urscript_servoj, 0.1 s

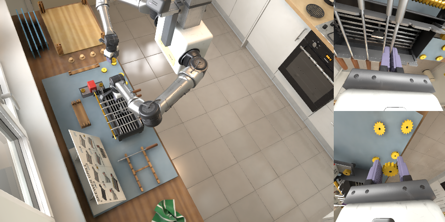R joints 82 56 -113 133 -114 72 -39, 342 -232 991, 0 0 -100, -87 -50 0, 38. L joints 89 27 -112 113 80 -70 88, 430 75 1018, 0 0 -100, 0 -100 0, 5. Torso joints 466. Base. Camera 757 857 2454, -34 -35 -87, -87 46 16
servoj([1.4316, 0.9773, -1.9793, 2.3127, -1.9959, 1.2497, -0.6728]) # right
rq_move(152) # right
servoj([1.5571, 0.4716, -1.9500, 1.9690, 1.4036, -1.2205, 1.5290]) # left
rq_move(242) # left
set_torso([0.466])
set_base([0.000, 0.000, 0.0000])

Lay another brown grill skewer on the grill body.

servoj([1.4313, 0.9765, -1.9788, 2.3126, -1.9961, 1.2486, -0.6722]) # right
rq_move(179) # right
servoj([1.5222, 0.3956, -1.9400, 1.9214, 1.3852, -1.2198, 1.5662]) # left
rq_move(255) # left
set_base([0.000, 0.000, 0.0004])
